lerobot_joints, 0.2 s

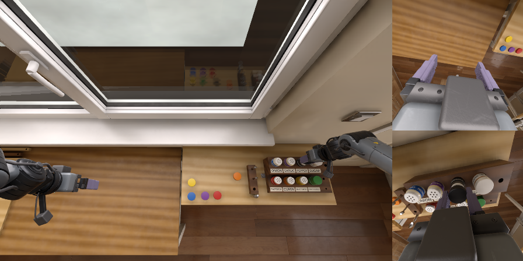R joints 63 64 -111 70 -44 3 100, 389 -549 141, -1 0 -100, 0 -100 0, 42. L joints 19 95 -34 141 -77 -9 138, 254 388 386, 0 0 -100, 0 -100 0, 94. Torso joints 699. Base. Head 0 69. Camera 216 0 986, 36 0 -93, 0 -100 0
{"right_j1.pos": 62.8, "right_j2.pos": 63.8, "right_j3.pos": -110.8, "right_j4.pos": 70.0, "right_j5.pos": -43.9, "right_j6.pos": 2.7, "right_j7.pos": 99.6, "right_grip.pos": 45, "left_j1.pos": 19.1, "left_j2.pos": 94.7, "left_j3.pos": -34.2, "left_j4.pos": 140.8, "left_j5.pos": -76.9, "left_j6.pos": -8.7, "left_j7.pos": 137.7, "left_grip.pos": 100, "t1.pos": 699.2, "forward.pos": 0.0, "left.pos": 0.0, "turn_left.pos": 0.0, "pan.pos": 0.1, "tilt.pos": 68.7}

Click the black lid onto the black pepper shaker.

{"right_j1.pos": 62.6, "right_j2.pos": 63.6, "right_j3.pos": -110.8, "right_j4.pos": 69.9, "right_j5.pos": -43.7, "right_j6.pos": 2.6, "right_j7.pos": 99.8, "right_grip.pos": 31, "left_j1.pos": 19.1, "left_j2.pos": 94.7, "left_j3.pos": -34.2, "left_j4.pos": 140.8, "left_j5.pos": -76.9, "left_j6.pos": -8.7, "left_j7.pos": 137.7, "left_grip.pos": 100, "t1.pos": 699.2, "forward.pos": -0.1, "left.pos": 0.1, "turn_left.pos": 0.0, "pan.pos": 0.1, "tilt.pos": 68.7}
